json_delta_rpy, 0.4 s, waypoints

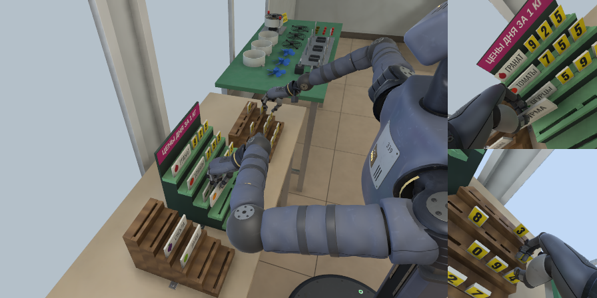R 436 -656 930, 22 -15 -96, 97 -10 24, 19, tips 15 30 124, 24 63 126, 6 64 125, -10 40 66, -22 39 59. L 541 -92 981, 13 10 -99, -98 14 -12, 1, tips 15 -38 124, 24 -53 126, 6 -55 125, -10 -42 56, -22 -42 51. Base. Camera 333 587 1729, 20 -74 -64, -97 -23 -4

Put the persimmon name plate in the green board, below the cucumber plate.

{"right": {"position": {"x": -7.4, "y": -23.9, "z": -23.1}, "rotation": {"roll": 0.1, "pitch": 0.2, "yaw": 0.0}, "grip": 0.20, "thumb": {"thumb_x": 0.0, "thumb_y": -0.1, "thumb_z": 0.0}, "index": {"index_x": -0.1, "index_y": -0.5, "index_z": -0.6}, "middle": {"middle_x": 0.0, "middle_y": 0.1, "middle_z": 0.0}, "ring": {"ring_x": -0.1, "ring_y": 0.0, "ring_z": -0.5}, "little": {"little_x": 0.2, "little_y": 0.7, "little_z": -0.3}}, "left": {"position": {"x": -12.0, "y": -23.1, "z": -39.0}, "rotation": {"roll": 0.2, "pitch": 0.5, "yaw": -0.1}, "grip": 0.00, "thumb": {"thumb_x": 3.9, "thumb_y": -20.9, "thumb_z": -8.0}, "index": {"index_x": -1.9, "index_y": 10.5, "index_z": -4.2}, "middle": {"middle_x": -0.8, "middle_y": 8.1, "middle_z": -4.4}, "ring": {"ring_x": -0.1, "ring_y": 0.4, "ring_z": 0.2}, "little": {"little_x": 0.3, "little_y": 0.0, "little_z": -0.1}}, "base": {"forward": -0.1, "left": 0.0, "turn_left": 0.0}}
